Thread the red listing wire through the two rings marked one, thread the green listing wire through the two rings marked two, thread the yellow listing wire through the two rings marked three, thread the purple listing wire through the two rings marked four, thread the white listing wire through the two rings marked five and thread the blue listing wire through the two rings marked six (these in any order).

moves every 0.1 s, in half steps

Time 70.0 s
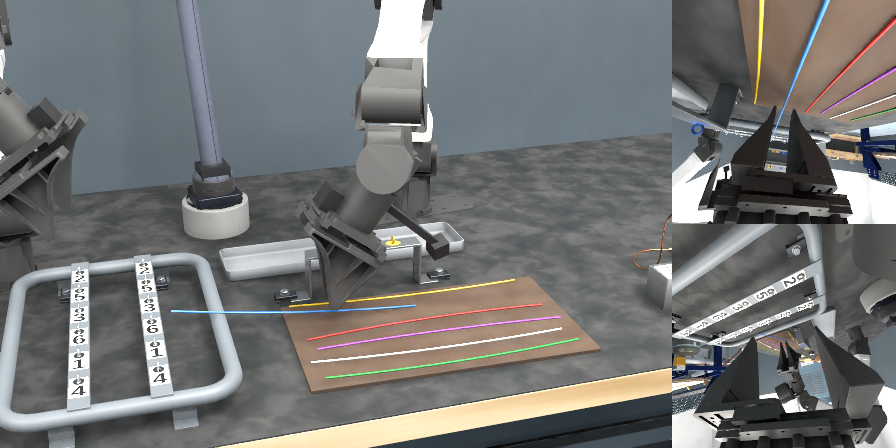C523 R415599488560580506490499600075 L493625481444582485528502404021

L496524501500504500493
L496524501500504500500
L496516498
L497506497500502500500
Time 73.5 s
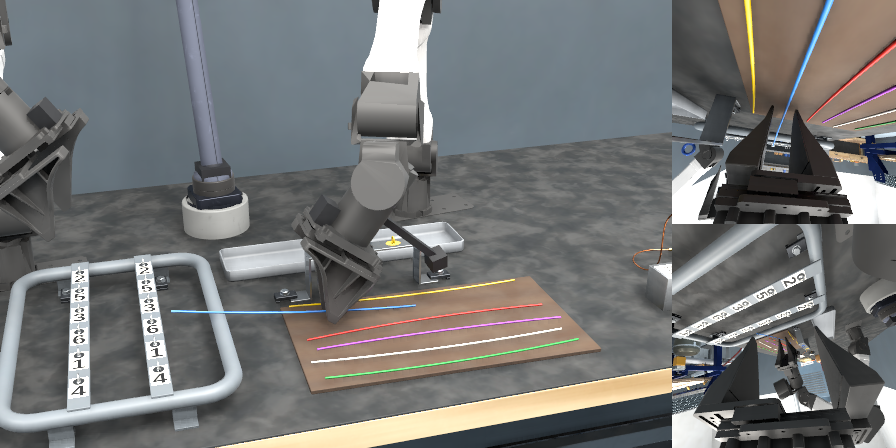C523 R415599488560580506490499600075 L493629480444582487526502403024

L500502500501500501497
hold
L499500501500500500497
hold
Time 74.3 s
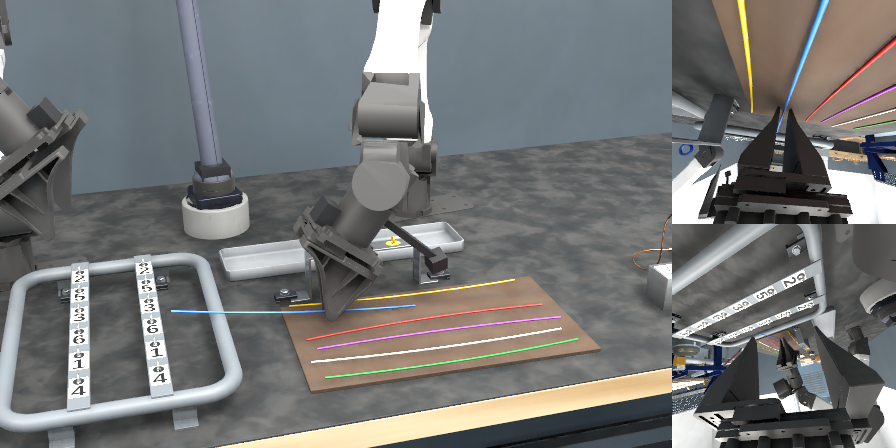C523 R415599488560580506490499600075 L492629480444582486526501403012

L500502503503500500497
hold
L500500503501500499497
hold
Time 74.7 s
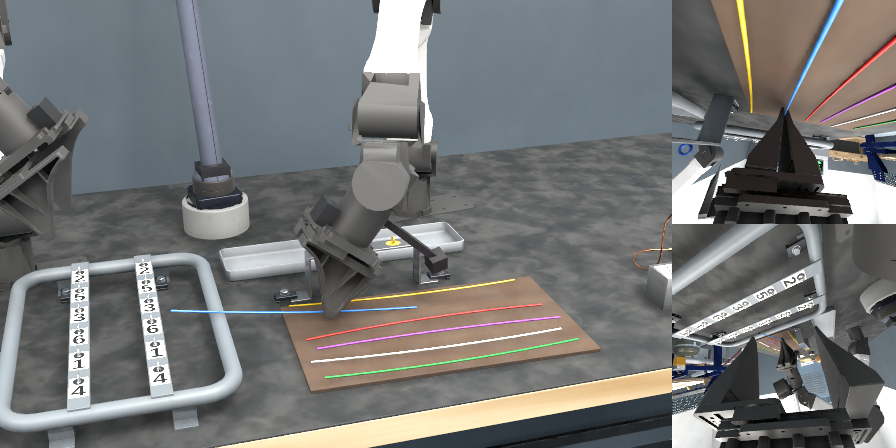C523 R415599488560580506490499600075 L492629480444582487526502403002

L503498503
L506478503503500497500
L508456506503500494500
L513446502502500490500
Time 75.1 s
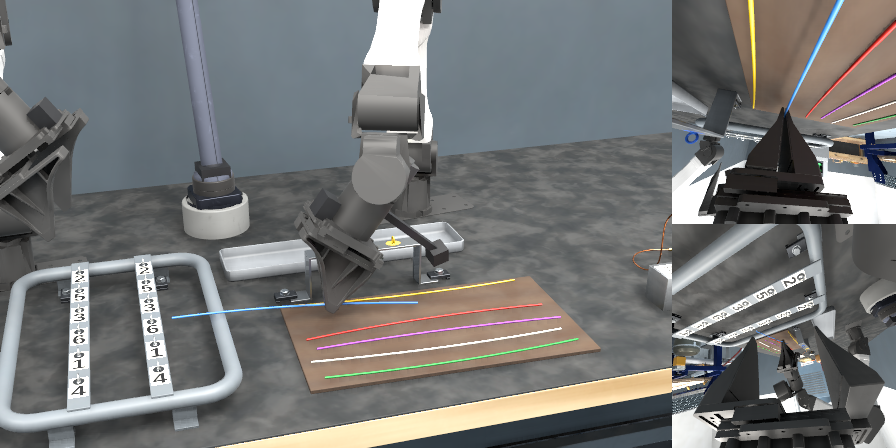C523 R415599488560580506490499600075 L493626480445583487526502403002

L517454501503500489500
L507478496502502490500
L496502496502502493500
L493512496
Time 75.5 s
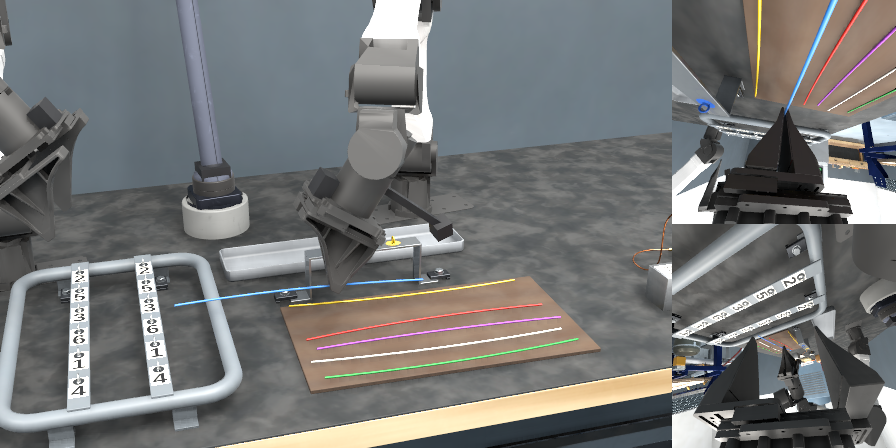C523 R415599488560580506490499600075 L494621480450586489525502403002

hold
hold
hold
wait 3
L489502491
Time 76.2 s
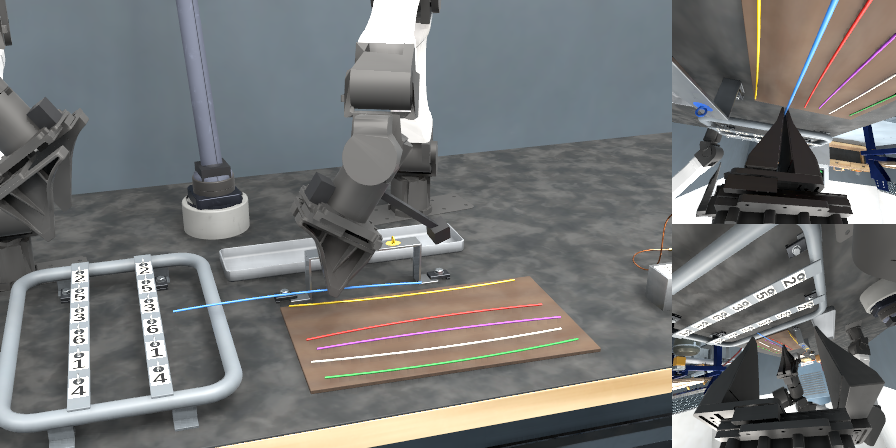C523 R415599488560580506490499600075 L493622480450586490525503403002

L479504484
L481504485
L492502491499498499500
hold
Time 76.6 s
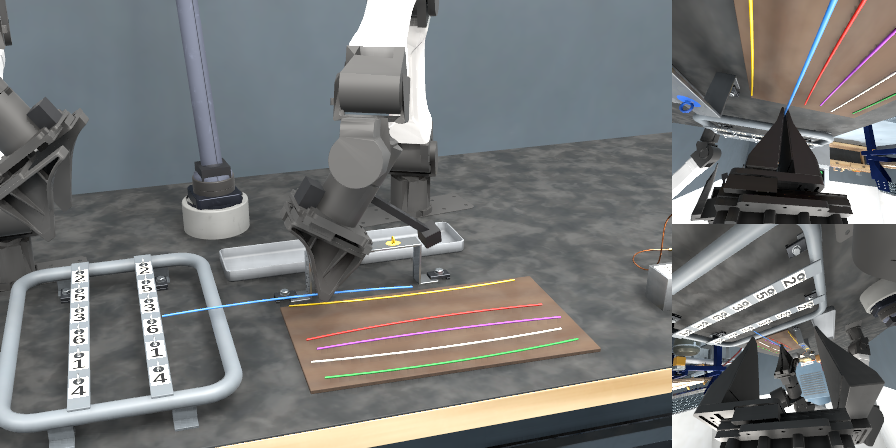C523 R415599488560580506490499600075 L491622478451586489525502403002

hold
hold
L490502498
L482502498
L476502495
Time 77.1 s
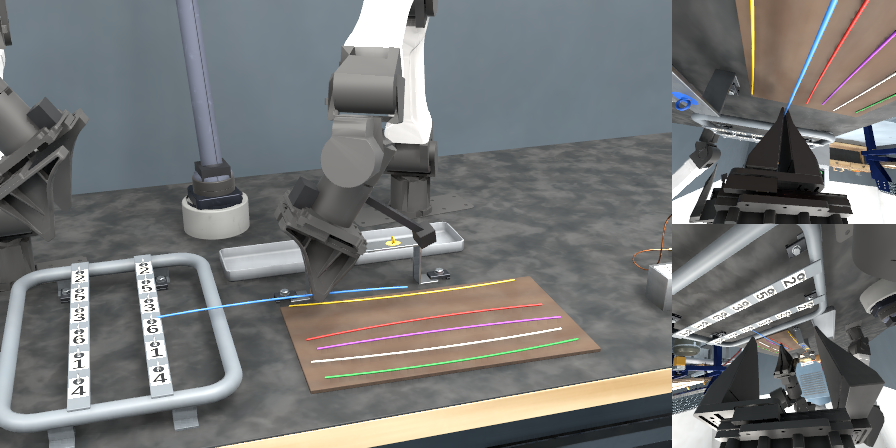C523 R415599488560580506490499600075 L489622478451586489525502403002

L478500491
L472500488
L472500488
L479500492
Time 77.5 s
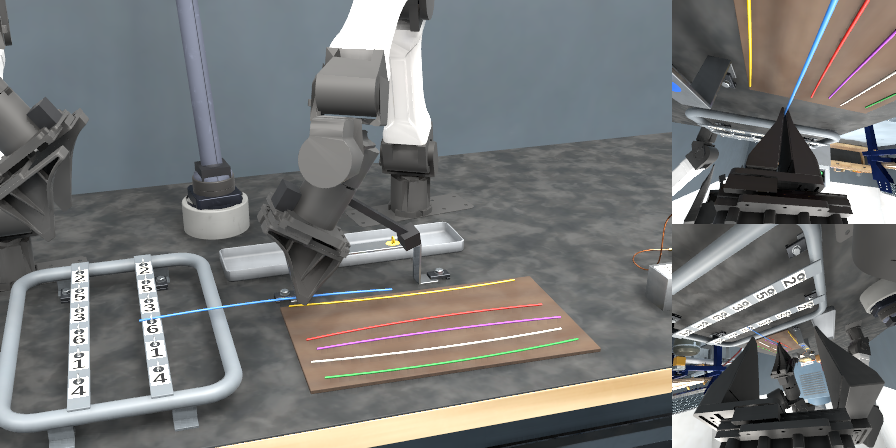C523 R415599488560580506490499600075 L484622477451586489525502403002

hold
hold
L499502496
hold
hold
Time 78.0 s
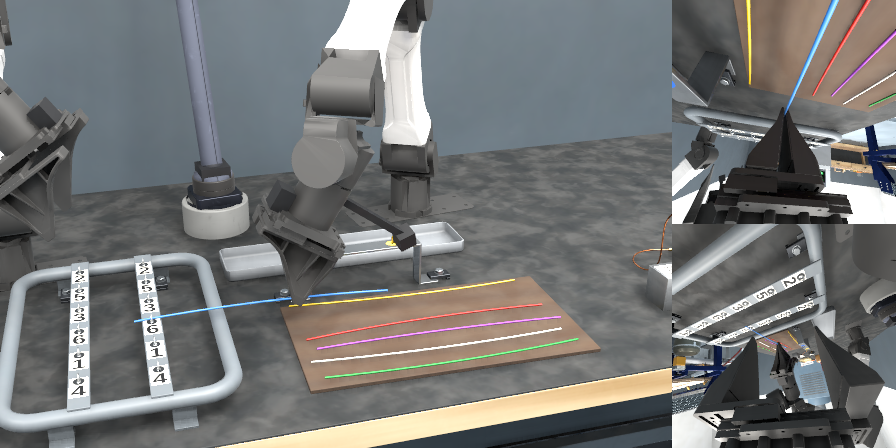C523 R415599488560580506490499600075 L483622476451586489525502403002

L485504495499498501500
L466506493498496504500
L457504489
L455500484497498503500
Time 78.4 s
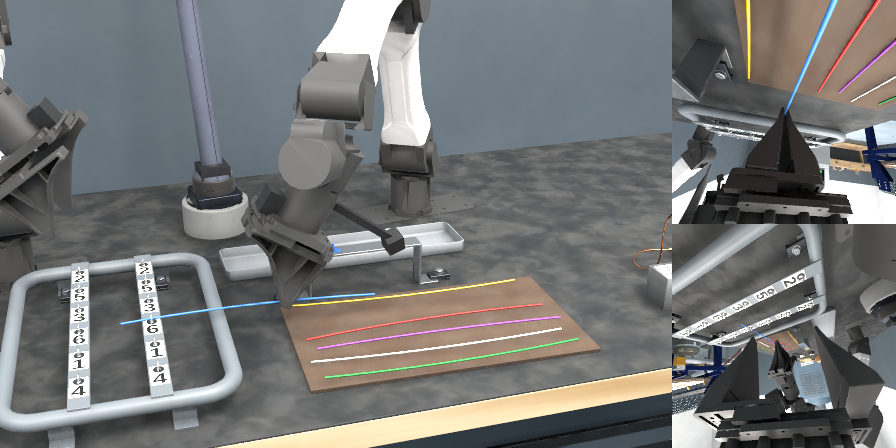C523 R415599488560580506490499600075 L478623476449585488526502404002

L460500483
L466500488
L479502492
hold
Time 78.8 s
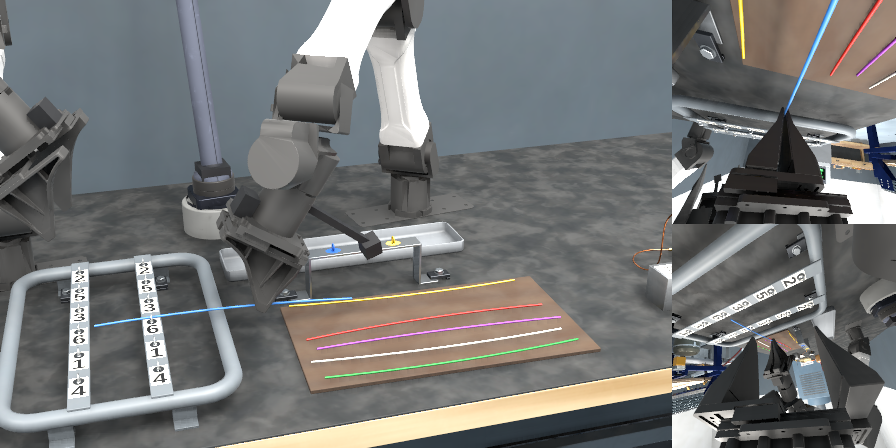C523 R415599488560580506490499600075 L472623474449585487526502404002

hold
hold
L492498494
L483498491
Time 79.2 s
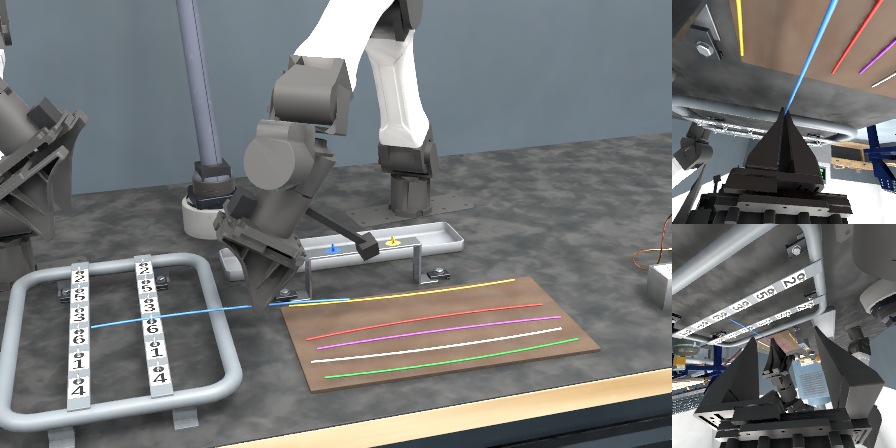C523 R415599488560580506490499600075 L471623473449585487526502404002

L479498492
L478500494
L475500494
L473500492
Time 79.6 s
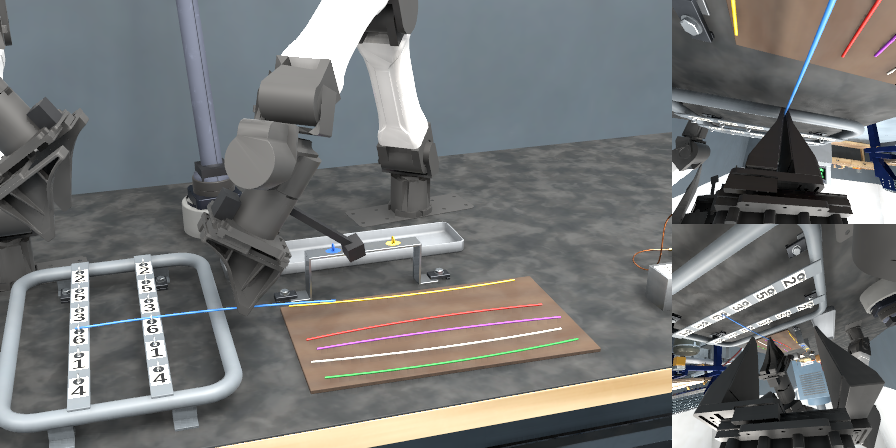C523 R415599488560580506490499600075 L466622472449585487526501404002

L482500495500498500500
hold
hold
hold
L499500499499498499528
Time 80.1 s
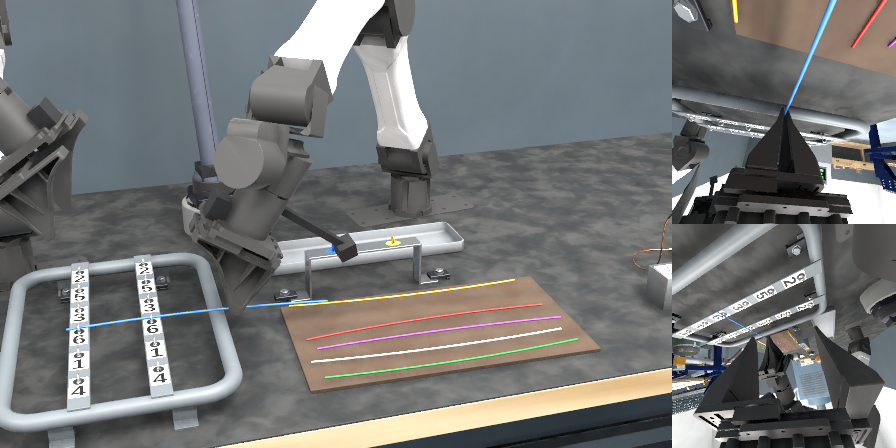C523 R415599488560580506490499600075 L465622472449585487527501404002

hold
L500502497
L500500497500500500500
L520502503
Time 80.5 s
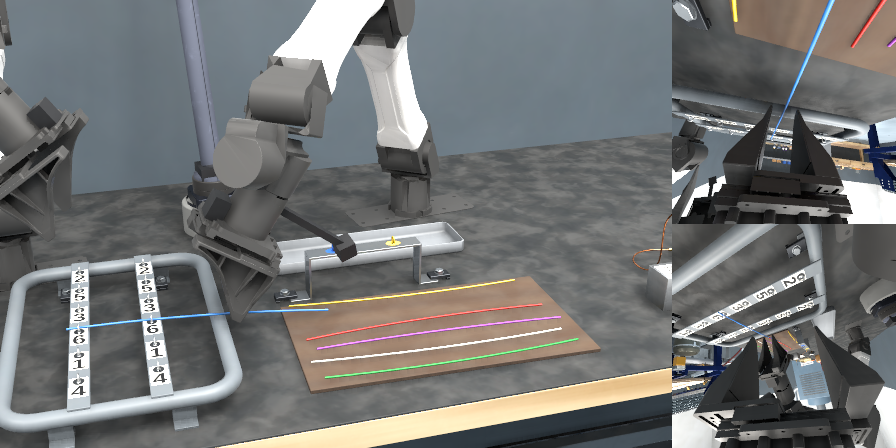C523 R415599488560580506490499600075 L465622472449585486527501404030

L558506515
L588508527
L602510530
L585508527
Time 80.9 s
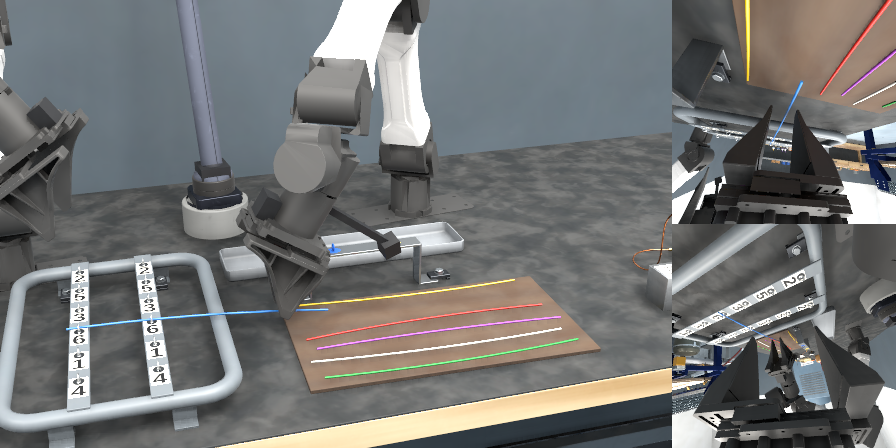C523 R415599488560580506490499600075 L479624476450586487527501404030

L560508520
L532504511499502501497
hold
L503498500499500501497
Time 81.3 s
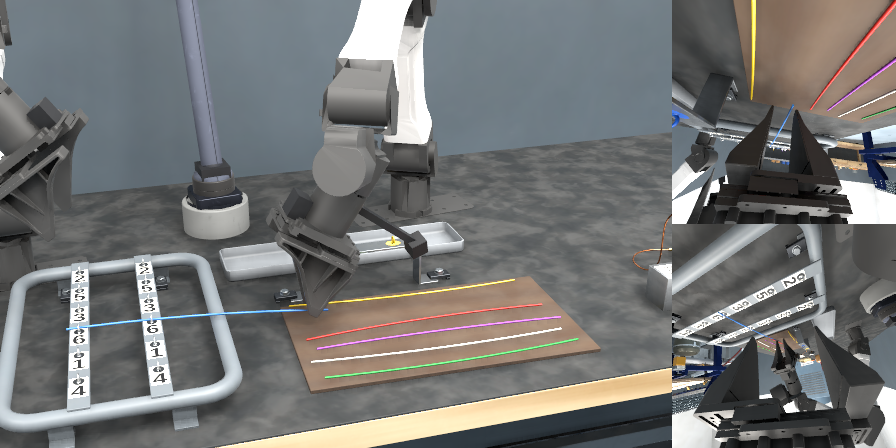C523 R415599488560580506490499600075 L487625478450586487527501404024

hold
L497498500501500501497
hold
L499498499500500500497
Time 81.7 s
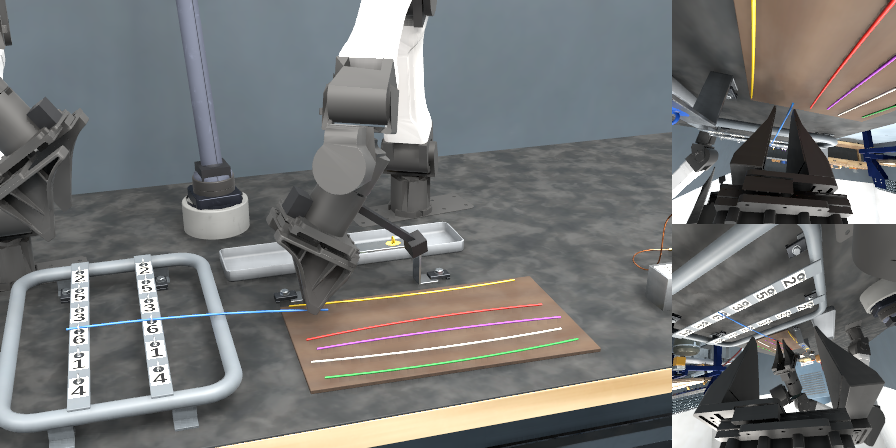C523 R415599488560580506490499600075 L487625478450585487527501404018

hold
L500500500500500500497
hold
L500500500500500500497
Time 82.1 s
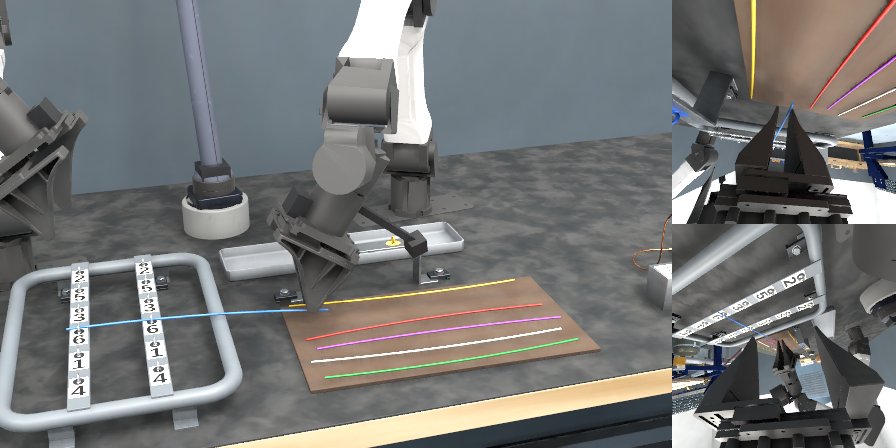C523 R415599488560580506490499600075 L487625478450585487527501404012

hold
L500500500500500500497
hold
L499500501500500500497
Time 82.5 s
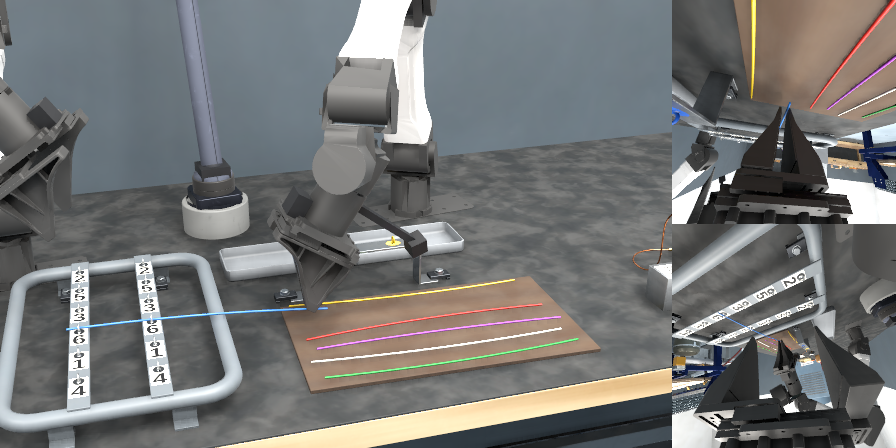C523 R415599488560580506490499600075 L487625478450585487527501404002

hold
hold
hold
L487500495
L465498492
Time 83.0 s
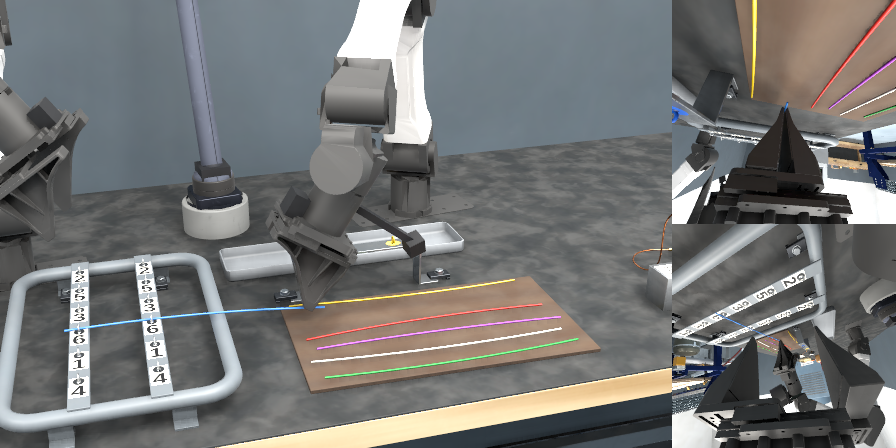C523 R415599488560580506490499600075 L485625478450585487527501404002

L437494482499500501500
L414490476
L412490473
L424492478
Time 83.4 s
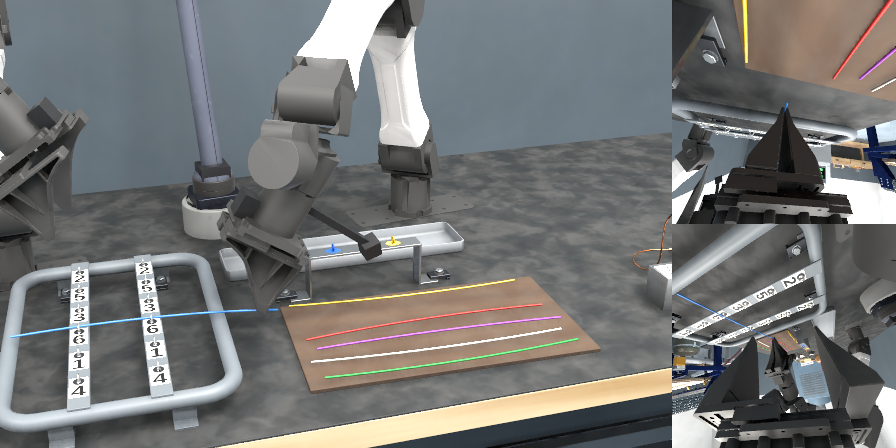C523 R415599488560580506490499600075 L471623474449585486527501404002

L449496487
hold
L493500498
hold
hold
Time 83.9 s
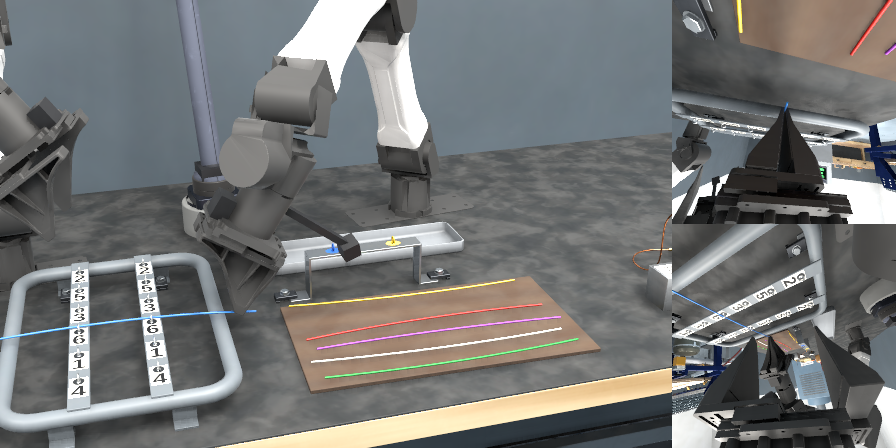C523 R415599488560580506490499600075 L466623473449585486527501404002

L500502500501498499511
hold
hold
hold
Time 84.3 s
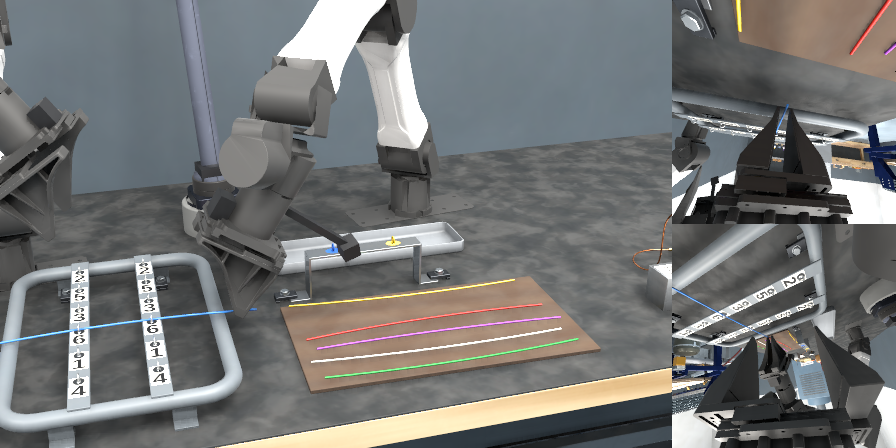C523 R415599488560580506490499600075 L466623473449585486527501404013

L506488503502500496500
L514464506503500492500
R499498499499498499500 L529452508503500483500
R500492500500498494500 L546458509506500475500
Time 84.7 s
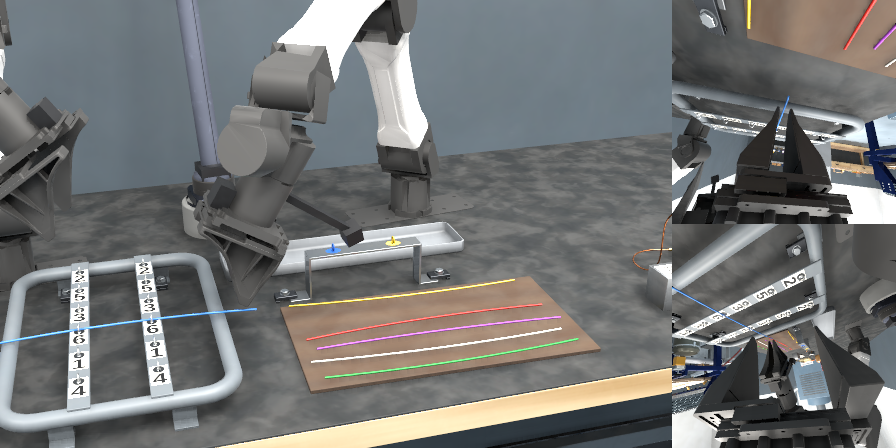C523 R415599488560580506490500600075 L467619473452587487527501404013

R503488500500498492500 L562472510507502466500
R504484499500500489500 L573488511508502462500
R504486499499500490500 L582500511508502459500
L586506510510502458500
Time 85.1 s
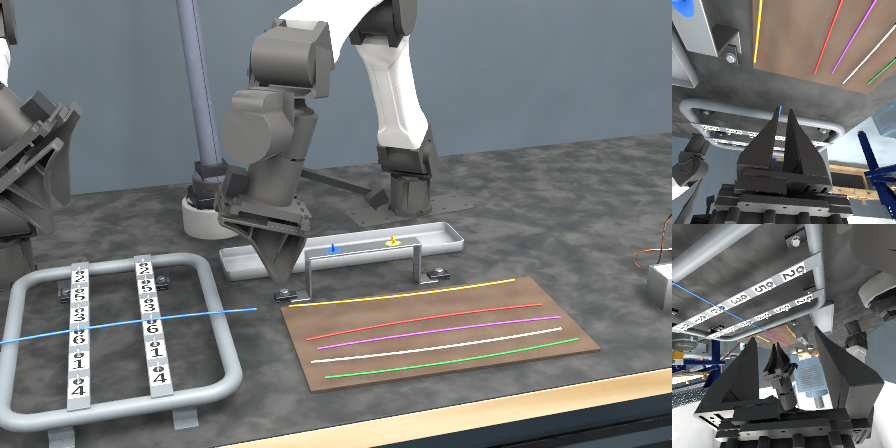C523 R415597487564576506490500599075 L481615475474596493527500404013

L587506511510502458500
L587506511510502458500
L587506511510502458500
L587504511511502457500
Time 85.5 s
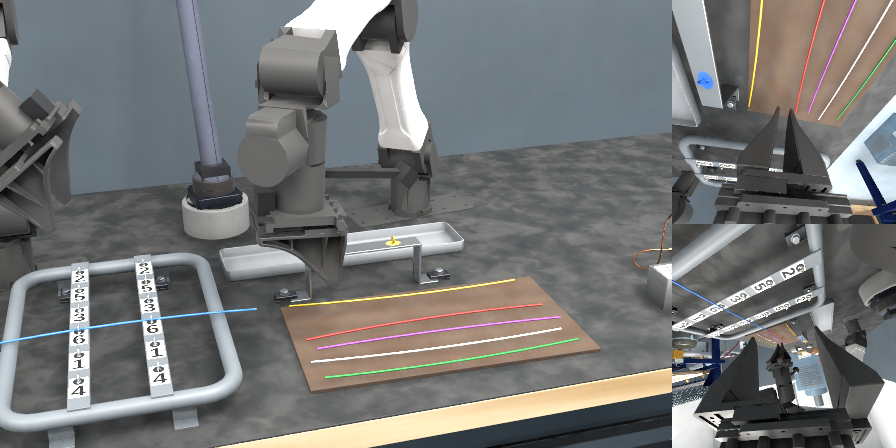C523 R415597487565576506490500600075 L497616477501600499525499403013

L587502511511502457500
L586502510510502458500
L586502510510502458500
L586502510510502458500
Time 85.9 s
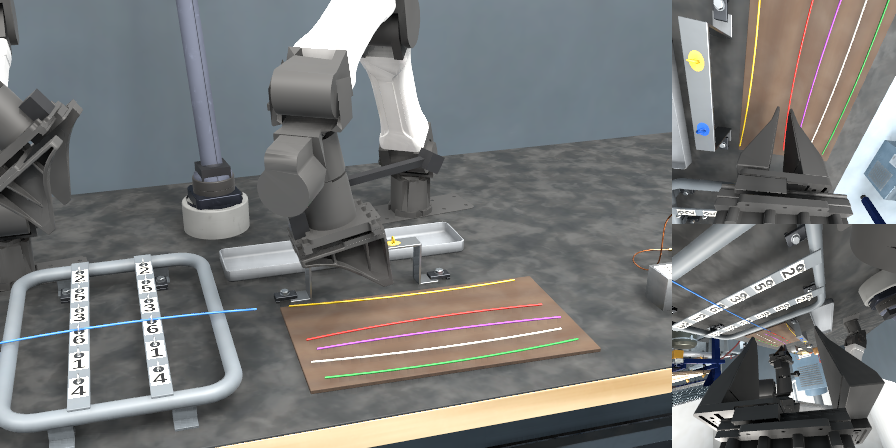C523 R415597487565576506490500600075 L513616479528596505524498403013

L587508511510502458500
L585516511510502458500
L575526509508502465500
L559538508506502475500
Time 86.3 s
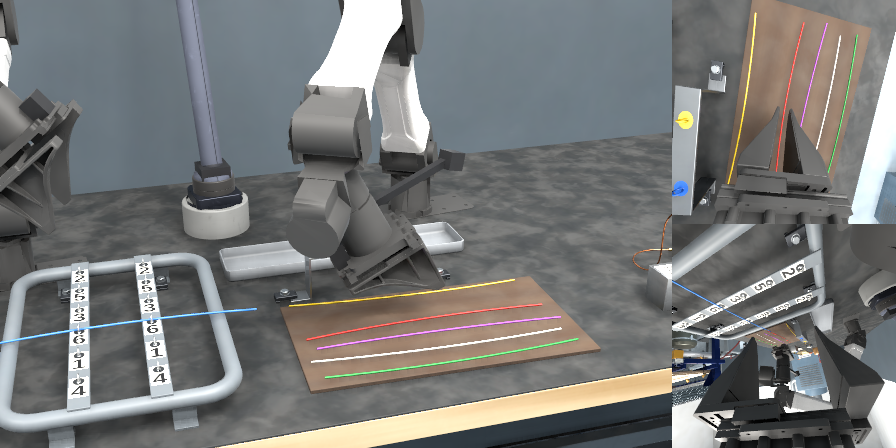C523 R415597487565576506490500600075 L528619481551585510523498403013

L539536504505502485500
L521522502
hold
hold
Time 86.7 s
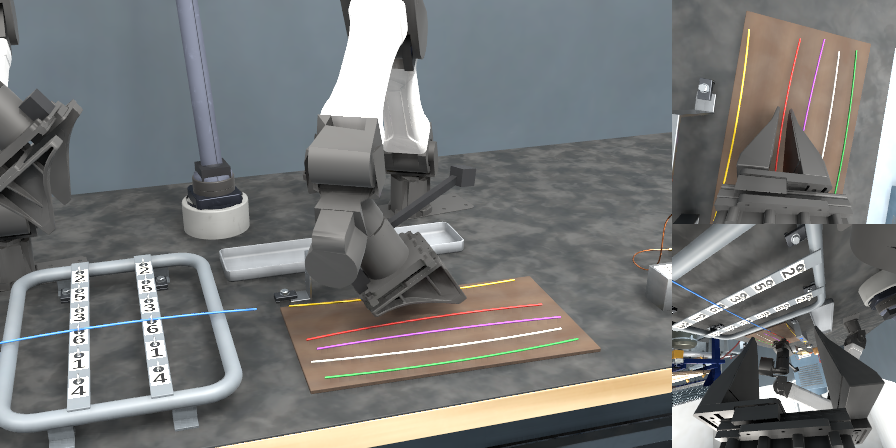C523 R415597487565576506490500600075 L533623482557582512523498403013

L501502499
L500512497
L502528496
L502532496
